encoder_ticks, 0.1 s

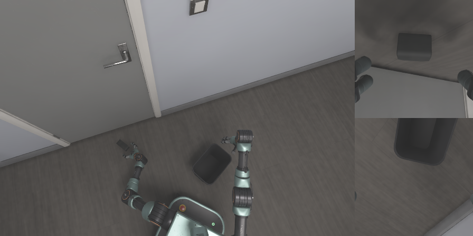R joints 106 -22 11 7 -115 -66, 621 6 588, 0 0 -100, 0 100 0, 126, tips 0 -75 146, 12 74 147, -12 74 147. L joints -11 44 71 -9 -55 5, 355 724 72, 15 75 -65, -98 20 -1, 97, tips 0 59 146, 12 -55 147, -12 -55 147. Torso joints 58. Camera 201 199 1943, 30 14 -94, 44 -90 1
3251,1793,2171,2122,737,1302,126,0,-75,146,12,74,147,-12,74,147,1919,2545,2859,1947,1420,2103,97,0,59,146,12,-55,147,-12,-55,147,58

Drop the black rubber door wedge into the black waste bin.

3251,1793,2170,2122,737,1302,126,0,-75,146,12,74,147,-12,74,147,1984,2517,2734,1910,1506,2087,83,0,53,146,12,-44,147,-12,-44,147,58
